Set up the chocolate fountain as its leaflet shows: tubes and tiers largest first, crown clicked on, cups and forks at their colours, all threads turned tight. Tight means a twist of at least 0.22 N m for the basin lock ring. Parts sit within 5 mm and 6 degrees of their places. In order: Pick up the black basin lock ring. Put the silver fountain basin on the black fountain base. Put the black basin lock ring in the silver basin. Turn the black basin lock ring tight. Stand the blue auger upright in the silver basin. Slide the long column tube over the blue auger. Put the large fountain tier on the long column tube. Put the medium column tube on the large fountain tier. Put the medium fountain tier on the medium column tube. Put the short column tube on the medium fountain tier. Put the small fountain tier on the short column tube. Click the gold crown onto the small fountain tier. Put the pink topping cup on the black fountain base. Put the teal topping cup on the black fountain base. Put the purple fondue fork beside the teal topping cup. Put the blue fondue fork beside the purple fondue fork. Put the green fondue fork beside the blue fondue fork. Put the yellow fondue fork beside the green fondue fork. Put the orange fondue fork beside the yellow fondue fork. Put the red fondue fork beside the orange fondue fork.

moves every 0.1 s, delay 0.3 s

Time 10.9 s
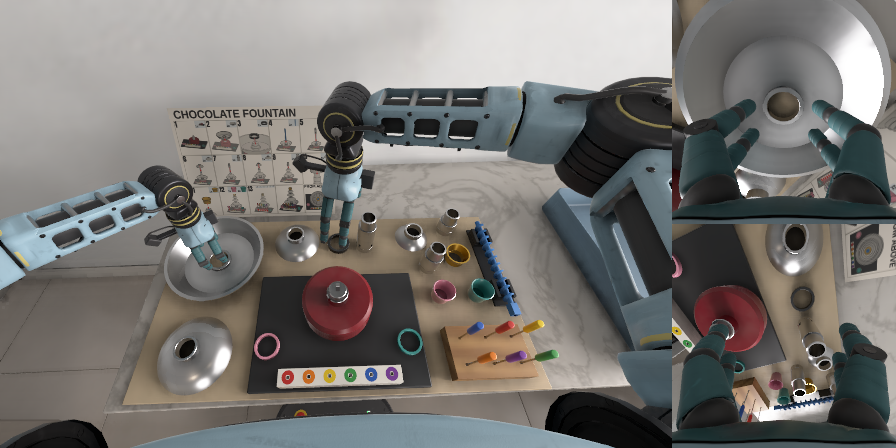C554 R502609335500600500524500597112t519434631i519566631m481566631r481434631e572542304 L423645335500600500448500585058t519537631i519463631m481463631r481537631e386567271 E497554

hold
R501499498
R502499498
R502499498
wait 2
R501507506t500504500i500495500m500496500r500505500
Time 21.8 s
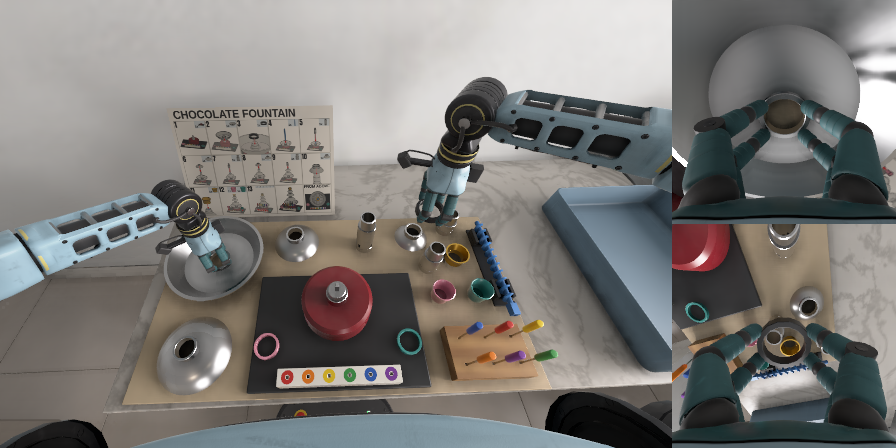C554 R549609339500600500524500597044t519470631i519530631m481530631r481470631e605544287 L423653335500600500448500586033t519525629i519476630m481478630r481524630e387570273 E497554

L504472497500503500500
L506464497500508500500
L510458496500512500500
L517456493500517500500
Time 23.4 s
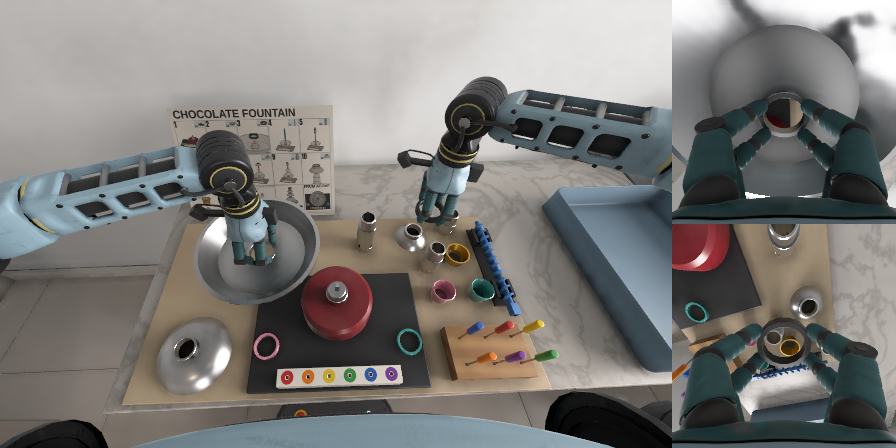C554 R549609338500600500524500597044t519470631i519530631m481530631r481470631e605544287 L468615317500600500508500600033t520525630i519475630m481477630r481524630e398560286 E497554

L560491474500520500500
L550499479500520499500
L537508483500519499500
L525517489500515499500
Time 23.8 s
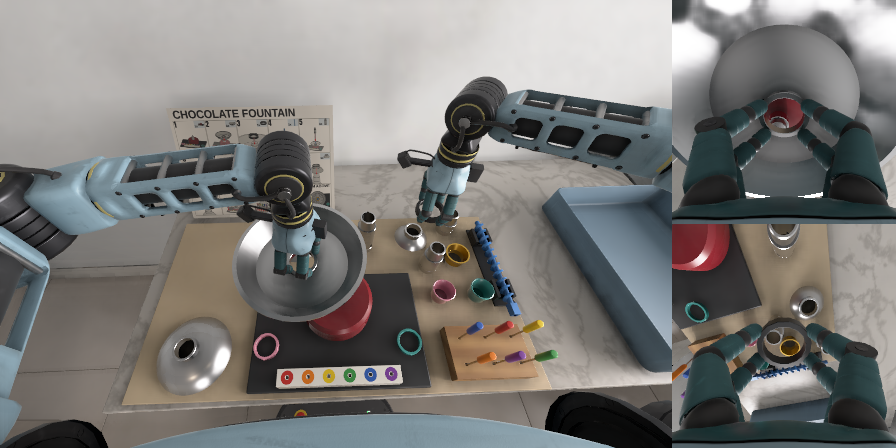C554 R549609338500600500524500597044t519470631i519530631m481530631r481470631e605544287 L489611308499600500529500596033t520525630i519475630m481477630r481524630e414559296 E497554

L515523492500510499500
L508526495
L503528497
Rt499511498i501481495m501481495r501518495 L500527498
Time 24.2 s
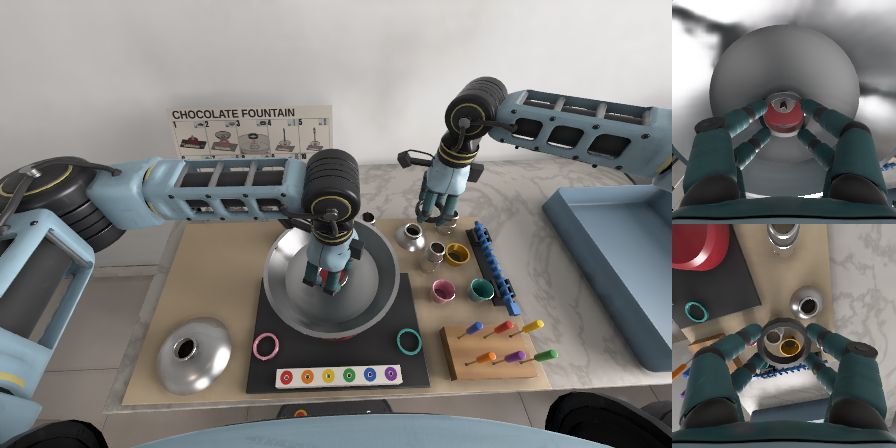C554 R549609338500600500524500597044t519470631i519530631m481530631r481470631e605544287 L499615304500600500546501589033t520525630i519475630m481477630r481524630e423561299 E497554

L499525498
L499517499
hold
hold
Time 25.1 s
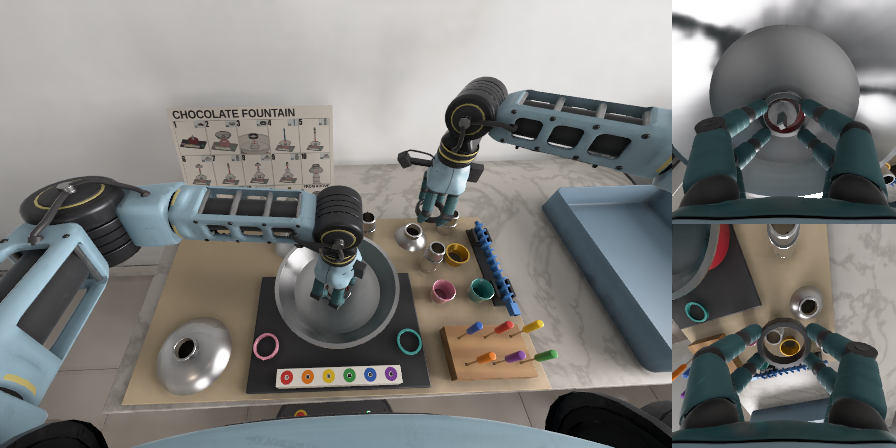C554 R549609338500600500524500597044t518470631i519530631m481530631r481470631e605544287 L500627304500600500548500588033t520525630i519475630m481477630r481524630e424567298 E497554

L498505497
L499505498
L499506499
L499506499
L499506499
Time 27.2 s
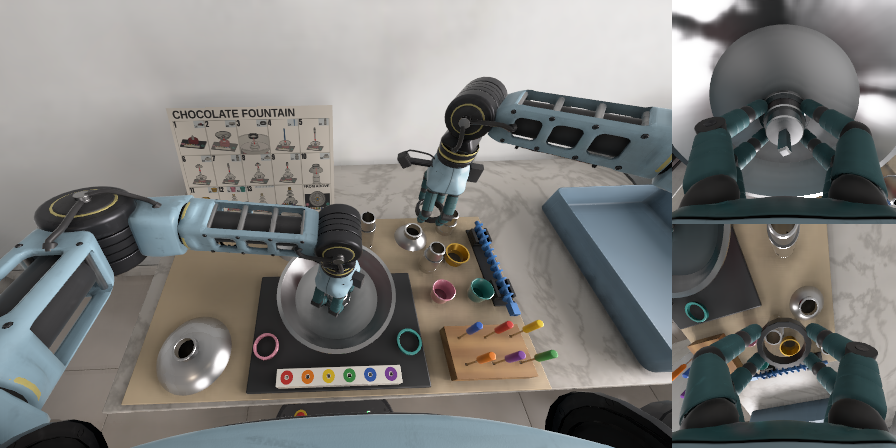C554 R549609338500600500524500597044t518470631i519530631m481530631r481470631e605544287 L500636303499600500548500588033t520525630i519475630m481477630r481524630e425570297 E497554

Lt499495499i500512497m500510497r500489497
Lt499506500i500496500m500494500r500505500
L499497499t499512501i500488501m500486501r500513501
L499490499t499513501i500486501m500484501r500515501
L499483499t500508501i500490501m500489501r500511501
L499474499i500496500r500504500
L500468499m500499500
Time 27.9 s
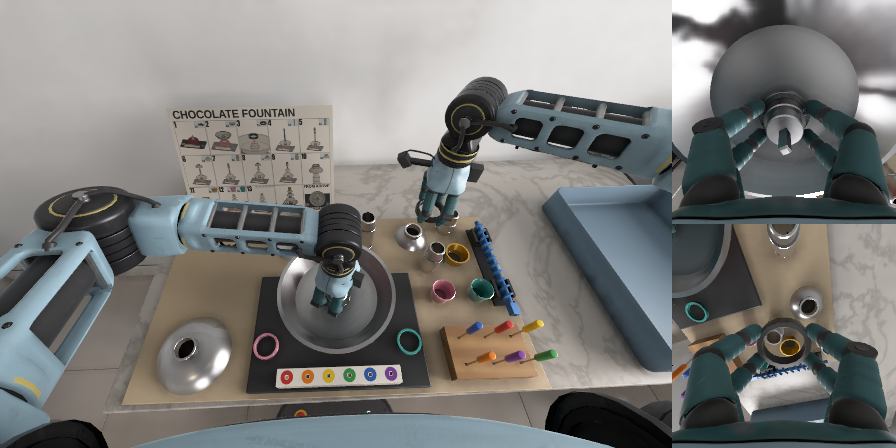C554 R549609338500600500524500597044t518470631i519530631m481530631r481470631e605544287 L500635303499600500548500588051t519535631i519467631m481467631r481533631e425570297 E497554

L499464499
L499463499
L499461499
L499462499
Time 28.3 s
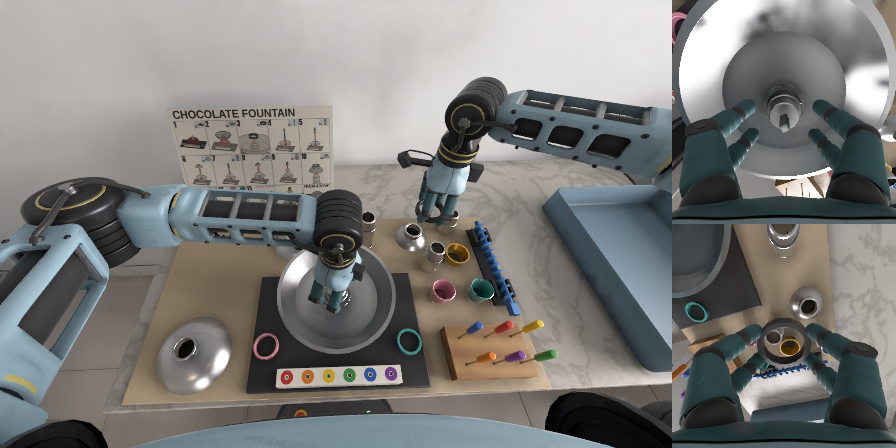C554 R549609338500600500524500597044t518470631i519530631m481530631r481470631e605544287 L500625303500600501548500588058t519538631i519463631m481463631r481537631e424566298 E497554

L500465499
L499471499
L499482499
L499491499
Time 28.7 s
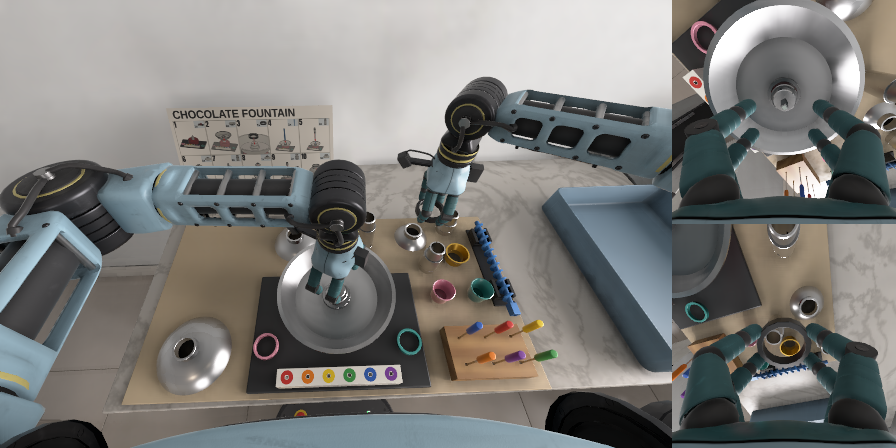C554 R549609338500600500524500597044t518470631i519530631m481530631r481470631e605544287 L500613303500600501548500588058t519538631i519463631m481463631r481537631e424560299 E497554

hold
hold
hold
L492503505499497500500
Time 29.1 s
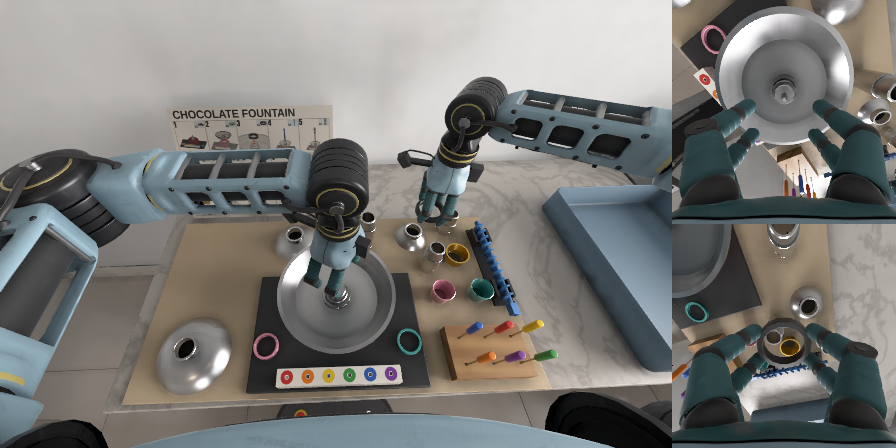C554 R549609338500600500524500597044t518470631i519530631m481530631r481470631e605544287 L500608303499600500548500588058t519538631i519463631m481463631r481537631e424558299 E497554

L483506512499494500500
L474507519499490500500
L468506523499488500500
L462505526499486499500
L457504528498485499500
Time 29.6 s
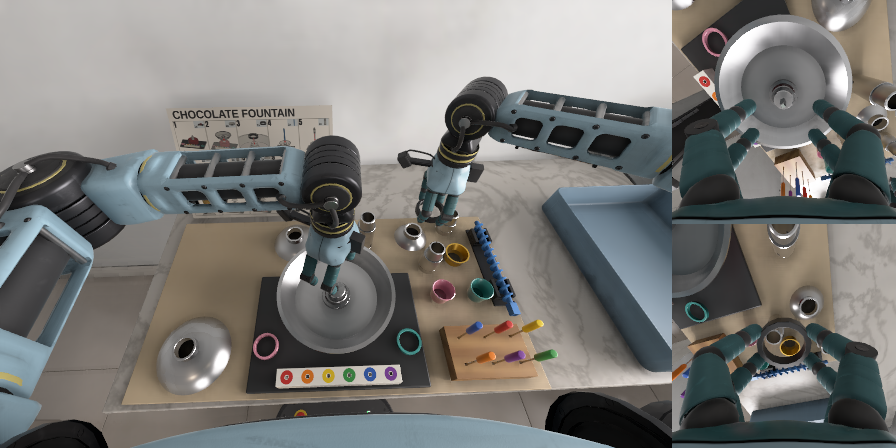C554 R549609338500600500524500597044t518470631i519530631m481530631r481470631e605544287 L496610307499600499543501590058t519538631i519463631m481463631r481537631e420559298 E497554

L453504529499483498500
L449503529499481498500
L445502528500480497500
L443500527500479496500
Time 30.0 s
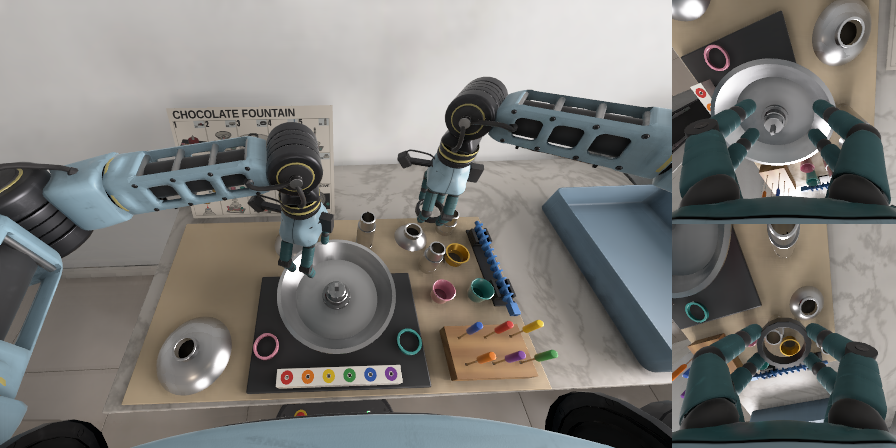C554 R549609338500600500524500597044t518470631i519530631m481530631r481470631e605544287 L483611316501600497527502596058t519538631i519463631m481463631r481537631e409560294 E497554

L441498525501479495500
L440498523501479494500
L440497519502479494500
L441496517502479494500
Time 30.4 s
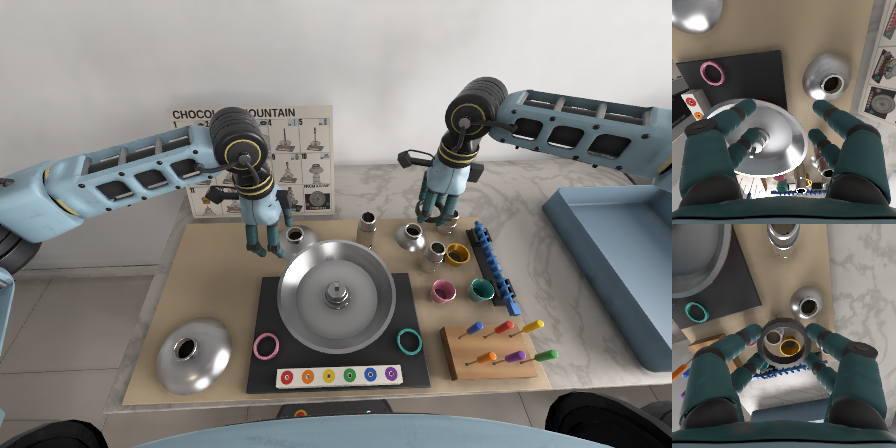C554 R549609338500600500524500597044t518470631i519530631m481530631r481470631e605544287 L465612326507600498503502600058t519538631i519463631m481463631r481537631e397560286 E497554

L444496513502479494500
L447496511503480493500
L451496508503482493500
L455496506503484494500
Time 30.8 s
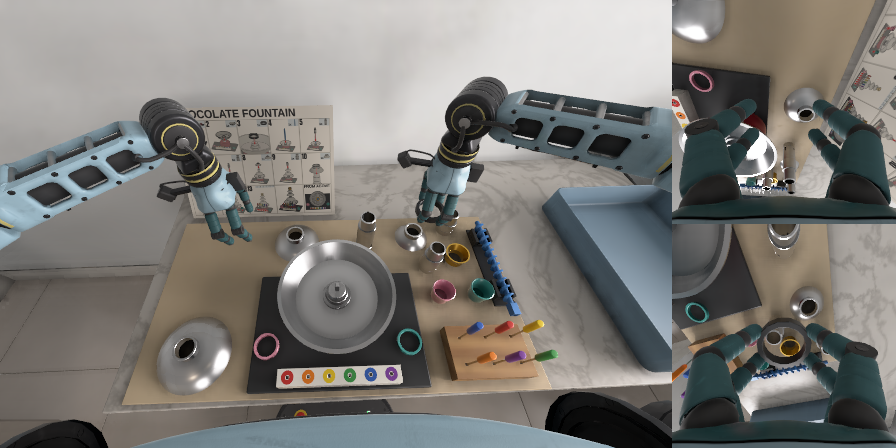C554 R550609338500600500524500597044t518470631i519530631m481530631r481470631e605544287 L446611333514599502479501598058t519538631i519463631m481463631r481537631e386559275 E497554

L461496503503486495500
L467497502503488496500
L478498500502492497500
hold
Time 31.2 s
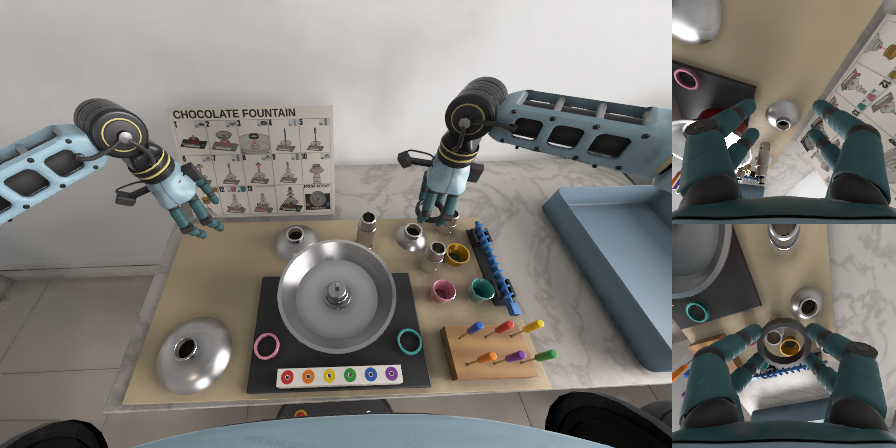C554 R550609338500600500524500597044t518470631i519530631m481530631r481470631e606544287 L430610335521597508461501592058t519538631i519463631m481463631r481537631e380558265 E497554

L497499499
hold
hold
hold
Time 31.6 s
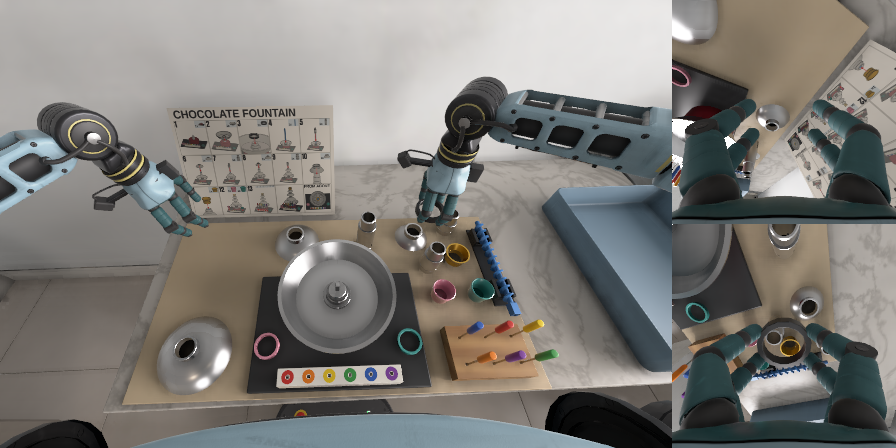C554 R550609339500600500524500597044t518470631i519530631m481530631r481470631e605544287 L425609336523597512454500589058t519538631i519463631m481463631r481537631e378558261 E497554

hold
L502499499
hold
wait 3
R492500493500493500500
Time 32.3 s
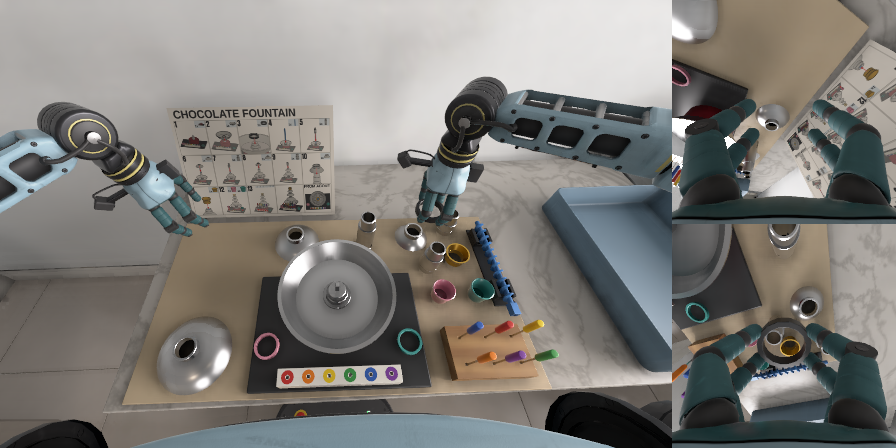C554 R550609339500600500524500597044t518470631i519530631m481530631r481470631e605544287 L425609336523597512454500589058t519538631i519463631m481463631r481537631e378558261 E497554

R483500486500485500500
R472501479500475500500
R464502473500469500500
R456502467500463500500
R451502463500460501500
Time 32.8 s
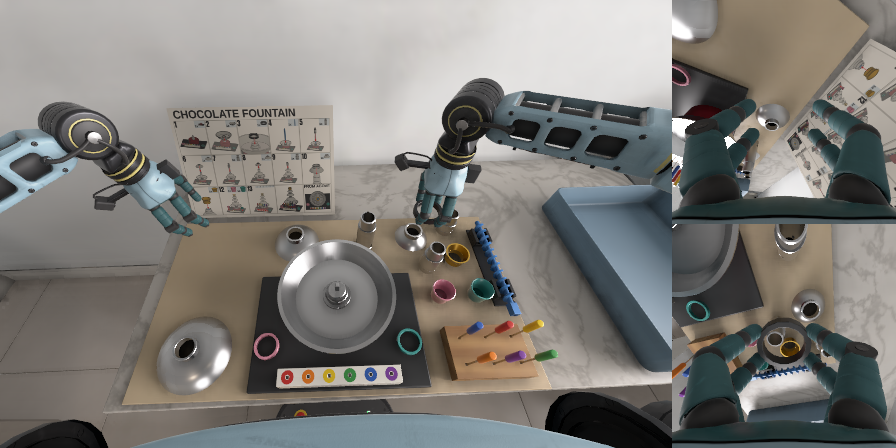C554 R546609336500600500514500599044t518470631i519530631m481530631r481470631e604544288 L425609336523597512454500589058t519538631i519463631m481463631r481537631e378558261 E497554

R448503461500461501500
R447504460500464501500e470498520
R447505460499464500500e464499522
R448506460499461500500e461498521
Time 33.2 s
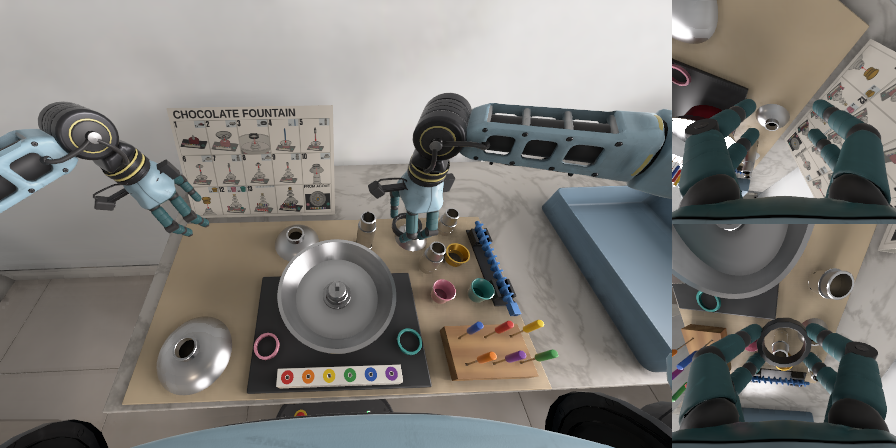C554 R532610326500600500473500596044t518470631i519530631m481530631r481470631e598544293 L425609336523597512454500589058t519538631i519463631m481463631r481537631e378558261 E497554

R452508463499457501500 Le500496501
R458511468500455501500
R467513475500457501500
R476516481500462501500
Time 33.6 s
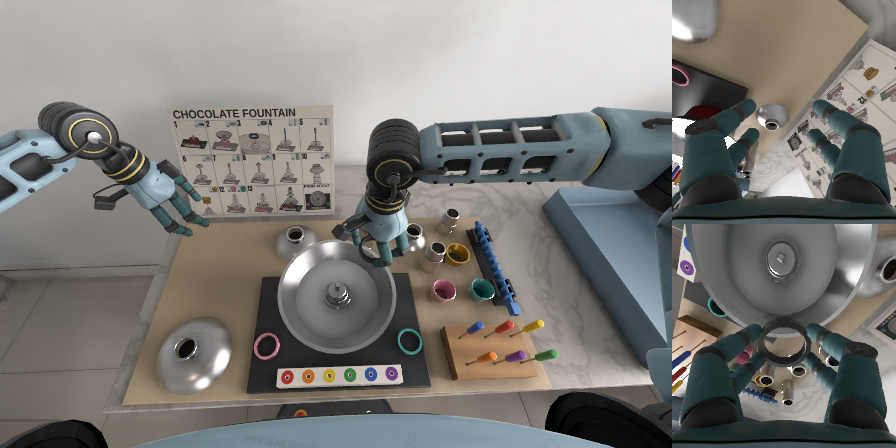C554 R514612313501600500435501576044t518470631i519530631m481530631r481470631e586543300 L425609336523597512454500589058t519538631i519463631m481463631r481537631e378557261 E497554

R483519486499471501500
R488523490500480501500
R493525493500489501500
R498526496
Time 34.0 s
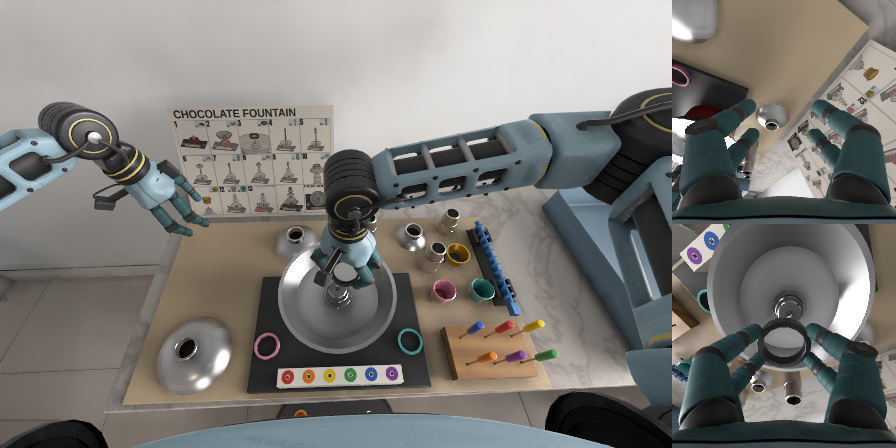C554 R503617306501600500407501537044t518470631i519530631m481530631r481470631e577546304 L425609336523597511454500589058t519538631i519463631m481463631r481537631e378557261 E497554

R500525498
R501523499
R501517499
hold
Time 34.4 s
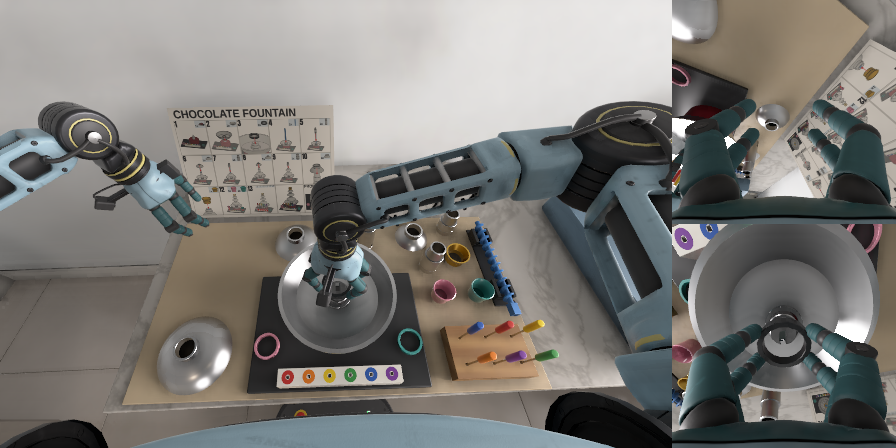C554 R500625304500600500403500524044t518470631i519530631m481530631r481470631e574550305 L425609336523597512454500589058t519538631i519463631m481463631r481537631e378557261 E497554

hold
hold
hold
hold
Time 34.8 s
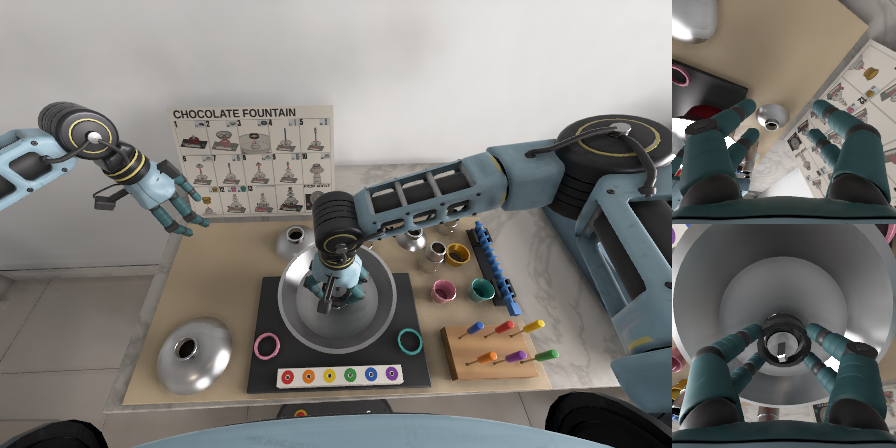C554 R500630304500600500403500524044t518470631i519530631m481530631r481470631e573552305 L425609336523597512454500589058t519538631i519463631m481463631r481537631e378557261 E497554

hold
B499499499
B498498498
B497497498
B497496498
B497496497
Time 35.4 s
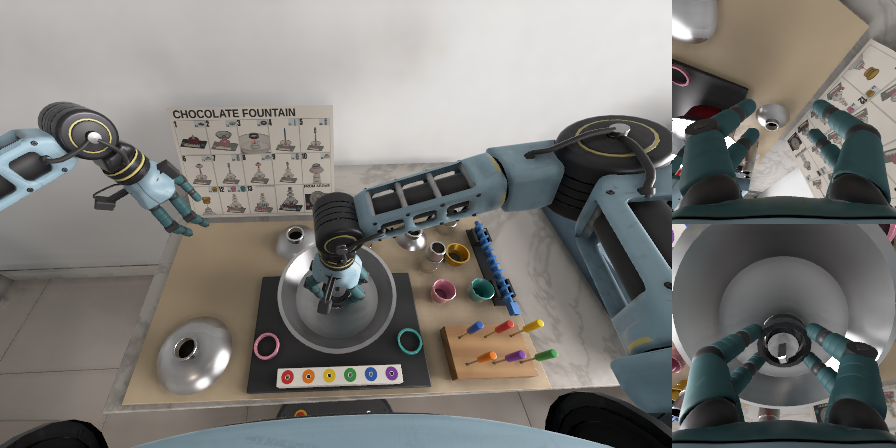C554 R500631303500600500403500524044t518470631i519530631m481530631r481470631e574552305 L426609336523597511454500589058t519538631i519463631m481463631r481537631e378557261 E497554

B497496497
Rt500510498m500479494r500515496 B497497497
B498497498
Rt500507498i500478494r500513497 B498497498
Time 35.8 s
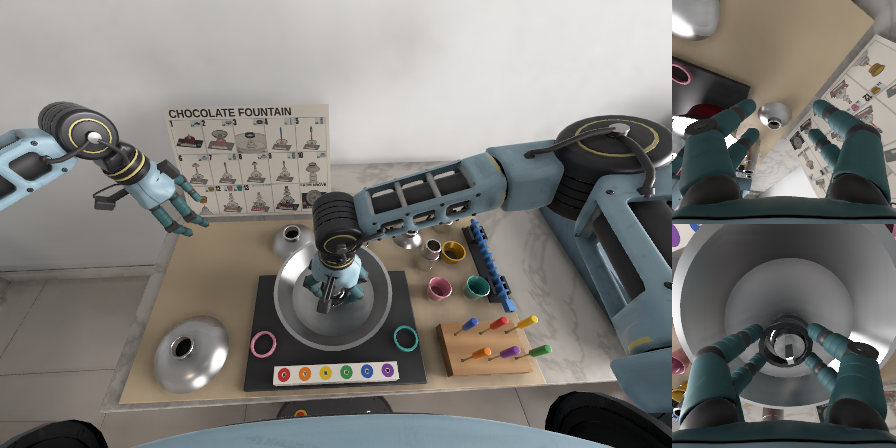C554 R500630304499600500403499524044t518472631i519532631m481532631r481473630e574552304 L426610336523597511454500589058t519538631i519463631m481463631r481537631e379556261 E497554

Rt500508498i500477495m500477495r500514496
hold
hold
hold
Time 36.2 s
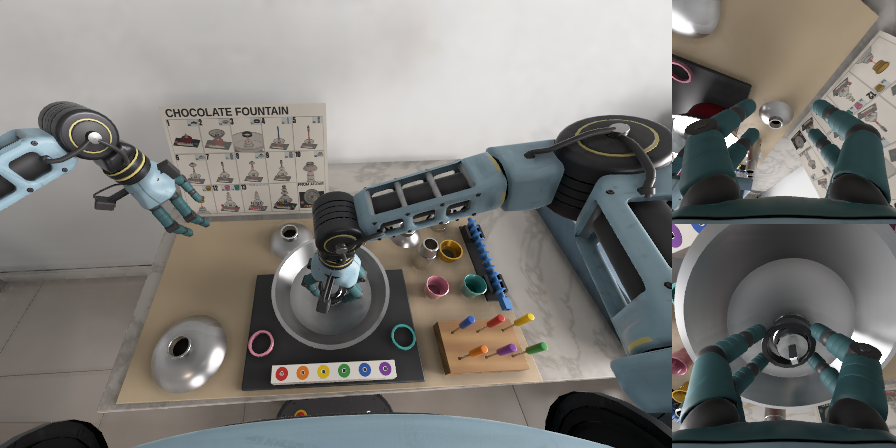C554 R500630304499600500403499524044t518475630i519535631m481535631r481476630e574552304 L426610335523597511454500589058t519538631i519463631m481463631r481537631e379556260 E497554

R502490498500500500500
R501479498
R501465498
R500459499500501499500i500477495m500477495r500513496
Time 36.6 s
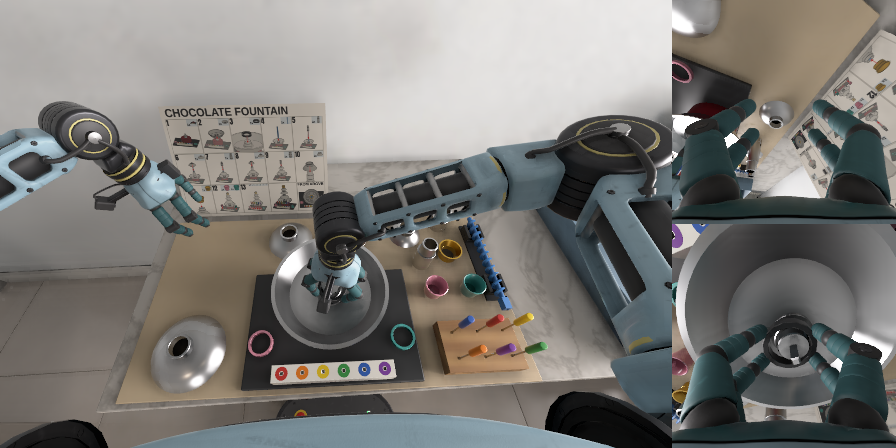C554 R500630304499600500403499524044t518475630i519536631m481536631r481476630e575552304 L426609335523597511454500589058t519538631i519463631m481463631r481537631e379556260 E497554

R496469501t500510497i500481495m500482496r500517495
R492484503
R493502503499501499500
R496515502
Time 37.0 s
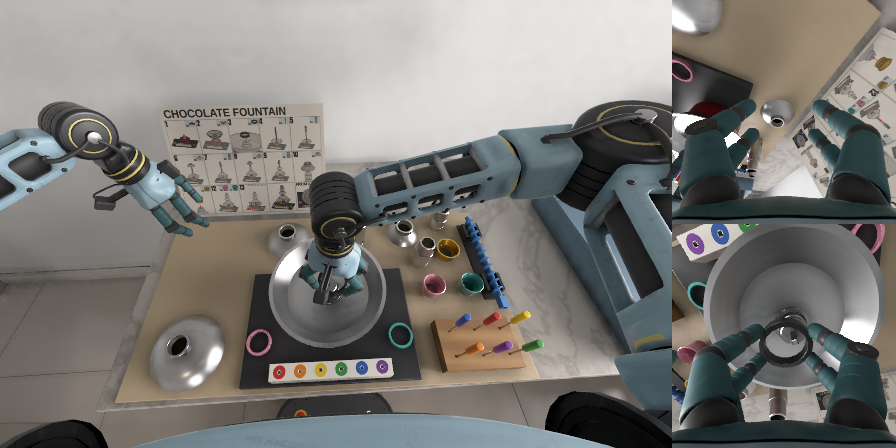C554 R498619305499600501403499525044t518472630i519532631m481532631r481472630e573547305 L425609336523597512454500589058t519538631i519463631m481463631r481537631e377557262 E497554

R499523500
R501526500
R501526499
R500524499
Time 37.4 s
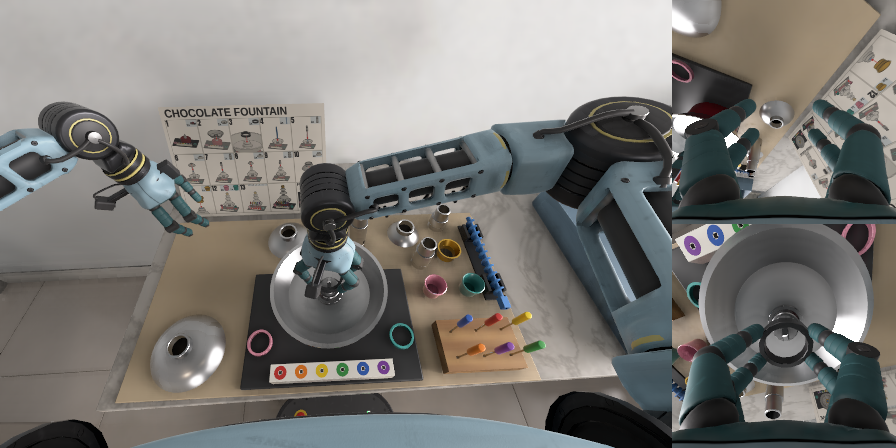C554 R497622306500600499403500526044t519472630i519532631m481532631r481472630e571549305 L426609336523597511454500589058t519538631i519463631m481463631r481537631e378557261 E497554

R500516499
R501508499
hold
hold
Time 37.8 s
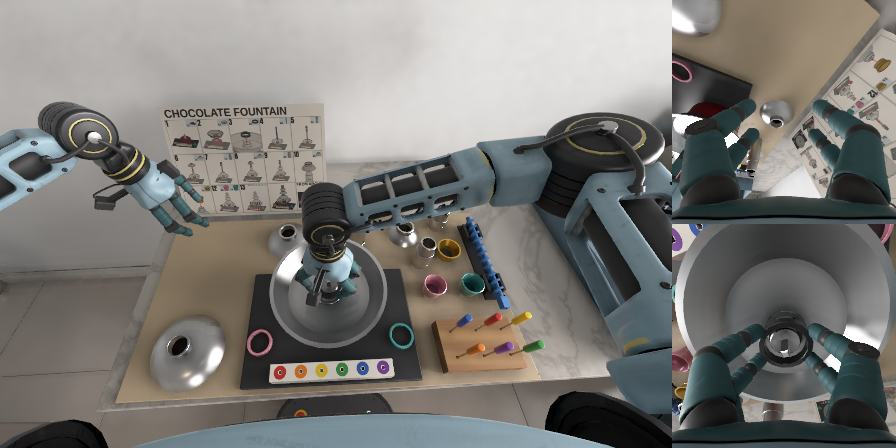C554 R496630306500600499403500526044t519472630i519532631m481532631r481472630e570553305 L425609336523597512454500589058t519538631i519463631m481463631r481537631e378557261 E497554

hold
hold
R501500500
R501500501
R502502501
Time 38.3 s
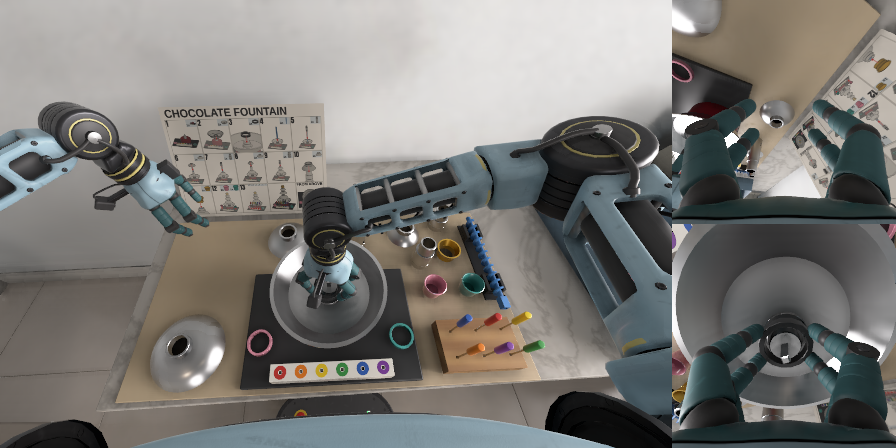C554 R496630306500600500403500526044t519472630i519532631m481532631r481472630e570553305 L425609336523597512454500589058t519538631i519463631m481463631r481537631e378557261 E497554

R502504500
R502505500
R501506499
R501507499
R501507499
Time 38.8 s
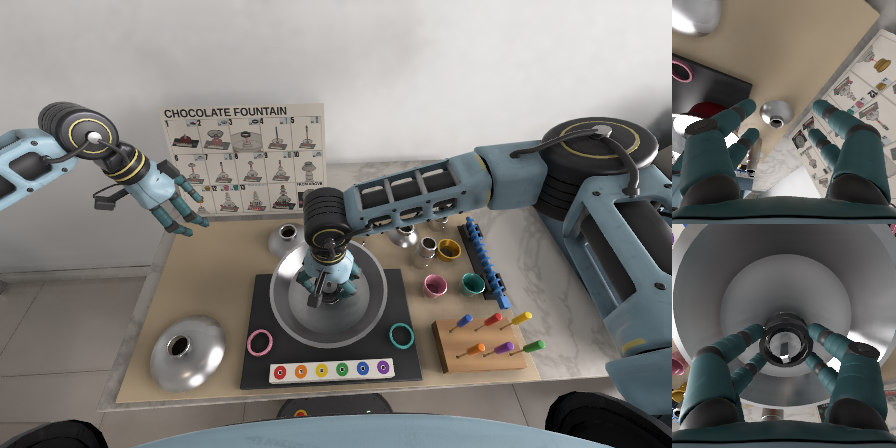C554 R497631306500600500403500526044t519472630i519532631m481532631r481472630e570554305 L425609336523597512454500589058t519538631i519463631m481463631r481537631e378557261 E497554

R501506499
R501504499
R501500499
Ri501482497
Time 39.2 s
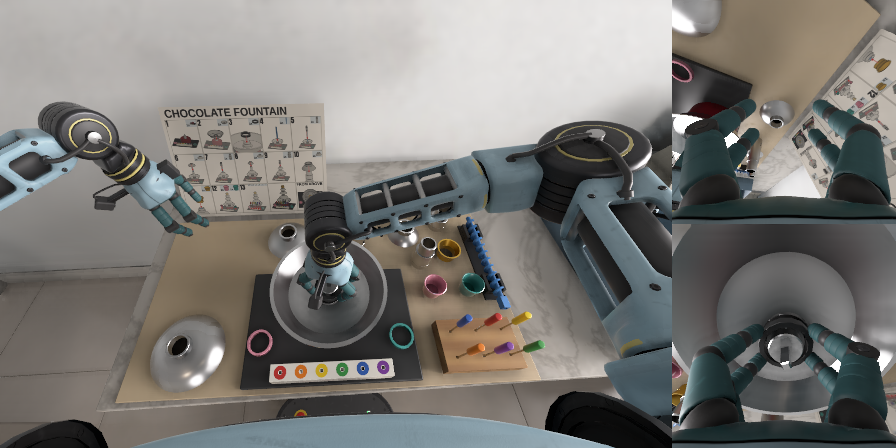C554 R497634306500600500403500526044t519472630i519532631m481532631r481472630e569555305 L425609336523597512454500589058t519538631i519463631m481463631r481537631e378557261 E497554

hold
hold
hold
hold
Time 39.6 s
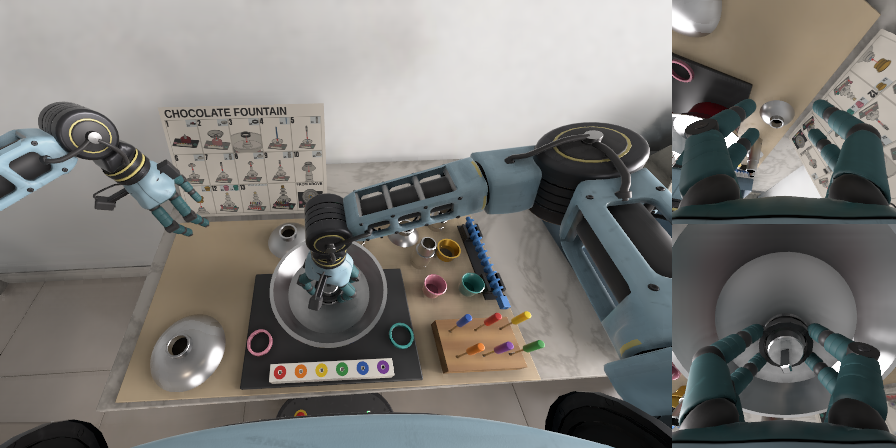C554 R497634306500600500403500526044t519472630i519532631m481532631r481472630e570555305 L425609336523597512454500589058t519538631i519463631m481463631r481537631e378557261 E497554

hold
R501500500500506500500
R501500500500517500500
R501501500500533500500
R501501500500548499500
R501501500500560499500
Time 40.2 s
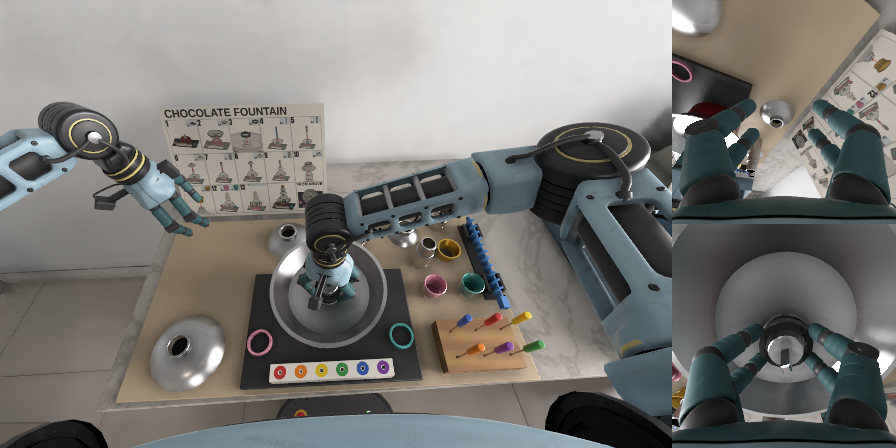C554 R497634306499600500405499532044t519472630i519532631m481532631r481472630e570555305 L425609336523597512454500589058t519538631i519463631m481463631r481537631e378557261 E497554

R501501500500567500500
R501500501500571500500
R501500501500573500500
R501501501500573500500
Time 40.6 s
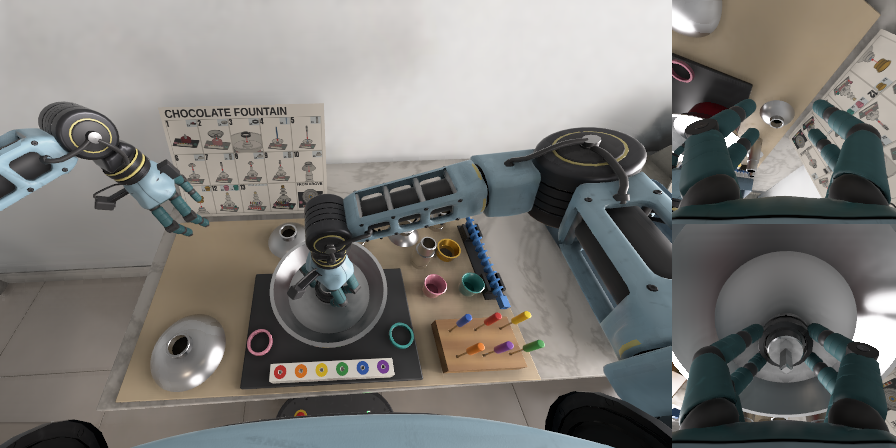C554 R497634306500600500441500581044t519471630i519532631m481531631r481472630e570557306 L425609336523597512454500589058t519538631i519463631m481463631r481537631e378557262 E497554

R502501501500573500500
R502501501500573500500i501483496m501484497r501518495
R502501501500573500500
R502501501500573500500
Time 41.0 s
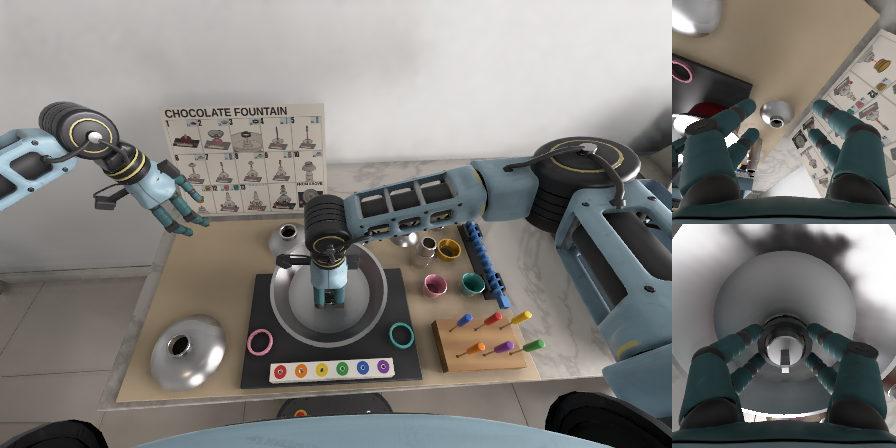C554 R496634306500600500519500598044t519471630i519531631m481531631r481472630e571560305 L426609336523597512454500589058t519538631i519463631m481463631r481537631e378557262 E497554

R503501501500573500500i501484497m501484497r501518495
R503501501500573500500
R503501501500573500500i501484497m501485497r501519495
R503501501500573500500i501484497m501485497r501519495
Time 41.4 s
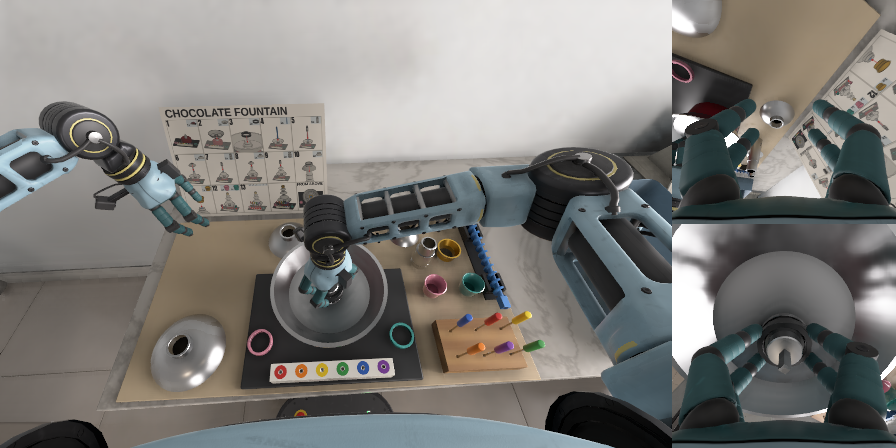C554 R496634306500600500586500552044t519471630i519531631m481530631r481471630e571563304 L426609336523597512454500589058t519538631i519463631m481463631r481537631e378557262 E497554

R503501500500573500500i501484497m501485497r501519495
R503501500500573500500i501484497m501485497r501519495
R503501500500573500500i501484497m501485497r501519495
R503501500500573500500i501484497m501484497r501519495
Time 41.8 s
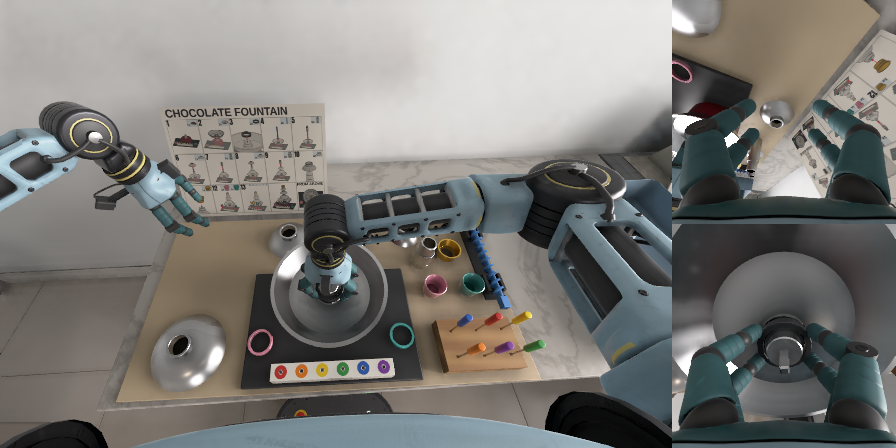C554 R497634306500600500596500471044t519471630i519531631m481530631r481471630e572567304 L426609336523597512454500589058t519538631i519463631m481463631r481537631e378557262 E497554

R503501500500573500500i501484497m501484497r501519495
R503501499501573500500i501484497m501484497r501520495
R503501499501573500500i501484497m501484497r501520495
R503501499500573500500i501484497m501484497r501519495
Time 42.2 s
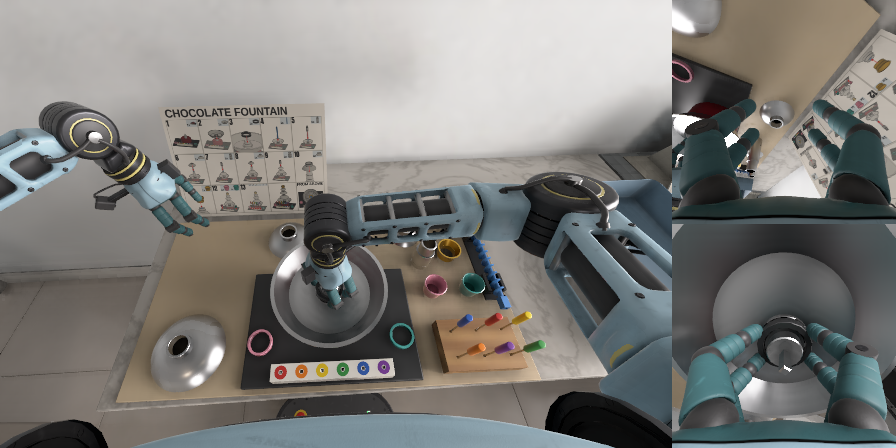C554 R496634306500600500543500410044t519471630i519531631m481531631r481471630e573571302 L426609336523597512454500589058t519538631i519463631m481463631r481537631e378557261 E497554

R503501499500573500500i501484497m501484497r501519495
R503501499500571500500i501484497m501484497r501519495
R502501499500568500500i502483496m501483496r501519494
R502501499500559500500i502483496m502483496r501519494
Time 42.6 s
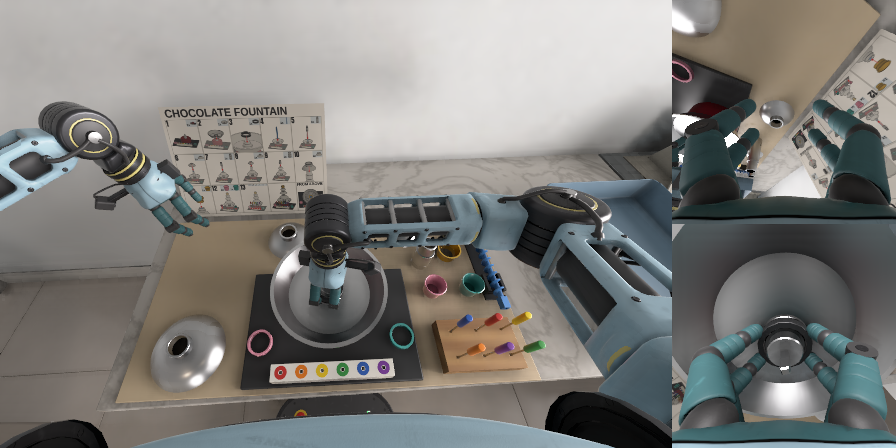C554 R496634306500600500462500408044t519471630i519531631m481531631r481472630e573576300 L426609336523597512454500589058t519538631i519463631m481463631r481537631e378557261 E497554

R502501499500546500500i502483496m502483496r501519494
R502501499500530499500i502483496m502483496r501519494
R501501499500516499500i502483496m502483496r502519494
Ri502483496m502483496r502518494
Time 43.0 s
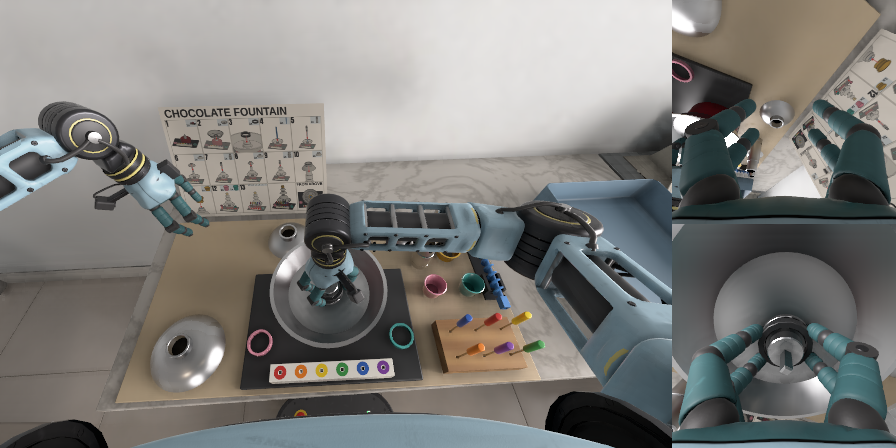C554 R496634306499600500411499454044t519472630i519532631m481532631r481472630e573580298 L426609336523597512454500589058t519538631i519463631m481463631r481537631e378557261 E497554

Ri502483497m502483497r502518495
Ri502483497m502483497r502518495
Ri502483497m502483497r502518495
R501500499500500500500i502483497m502483497r502519495
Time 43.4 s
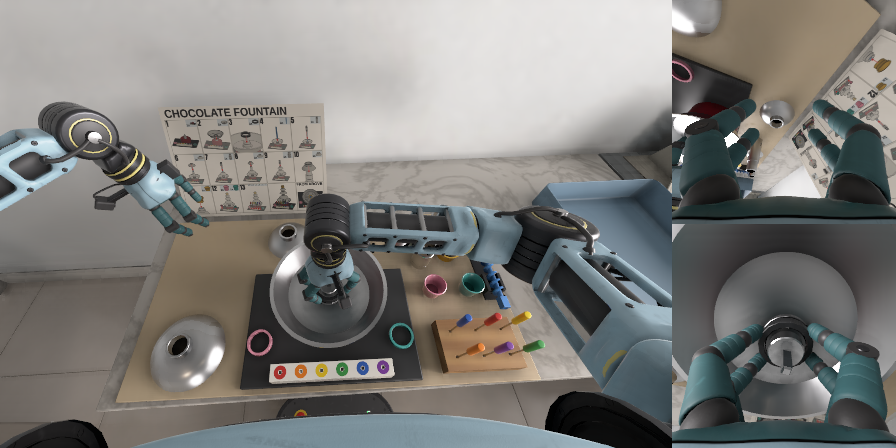C554 R496634306500600500406500467044t519472630i519532631m481532631r481472630e573581298 L425609336523597512454500589058t519538631i519463631m481463631r481537631e378557261 E497554

Ri502483497m502483497r502519495
Ri502483497m502483497r502519495
Ri502483496m502483496r502519494
R501500499500500500500i502483496m502483496r502519494
Ri502483496m502483496r502519494
Ri502483497m502483497r502519495
Ri502483497m502483497r502519495
Ri502483497m502483497r502519495
Ri502483496m502483496r502519494
Ri502482496m502483496r502519494
Ri502482496m502483496r502519494
Ri502483497m502483497r502519495
Rt500506499i501491499m501491499r501510498
Rt500501500i500500499m500501500r500500499
Rt500498500i500502500m500502500r500498500
Rt500496500i500504500m500504500r500496500
Rt500496500i500504500m500504500r500496500
Rm500503500
R501499499t500497500i500501500m500501500r500496500
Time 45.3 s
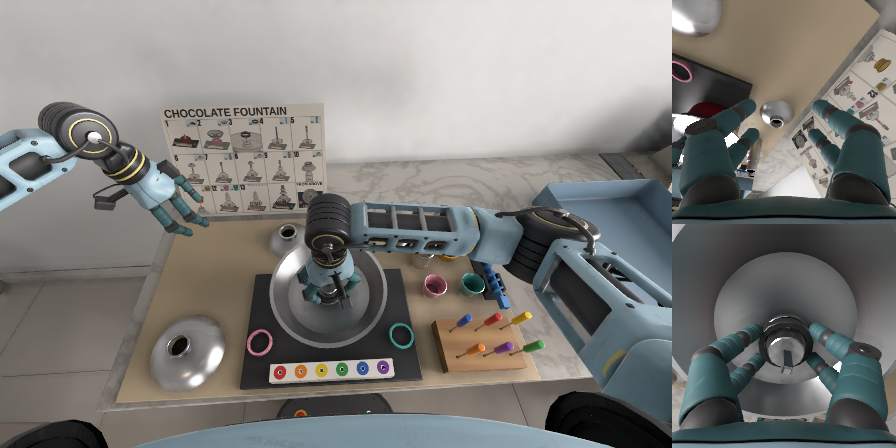C554 R497634306499600499406499467049t519469630i519535631m481534631r481470630e573581298 L425609336523597512454500589058t519538631i519463631m481463631r481537631e378557261 E497554

Rt500497501i500499500r500497501
R501499499501494500500i500499500r500497501
R501500499501484500500
R501501499501469500500
R501501499500453500500
